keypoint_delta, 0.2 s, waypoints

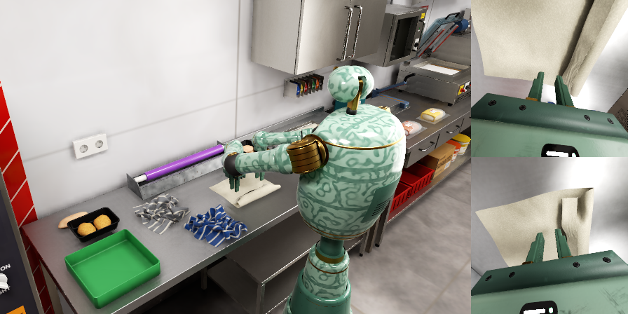R 151 1051 1707, 2 100 -3, 67 -4 -74, 23. L 23 1050 1598, 4 100 -3, 67 -5 -74, 23. Base. Camera 1105, 1 48 88, 100 -3 0

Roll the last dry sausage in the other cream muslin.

R505488493487498513495502505 L507487494496503505488499514 B500500500
